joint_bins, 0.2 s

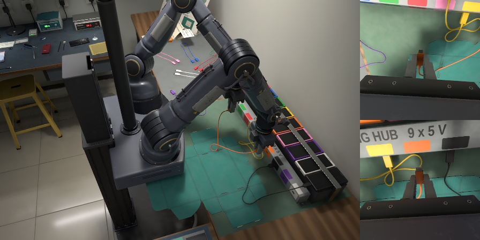R joints -12 43 -19 105 -13 33 9, 458 -214 66, 0 0 -100, 0 -100 0, 15. L joints -34 45 0 99 -22 49 50, 412 -26 145, 0 0 -100, -1 -100 0, 12. Torso joints 553. Base. Camera -52 -841 998, 19 68 -71, 96 -29 -2

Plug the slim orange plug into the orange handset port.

133 141 130 119 129 123 127 0 128 128 128 128 128 128 128 0 128 128 128 128
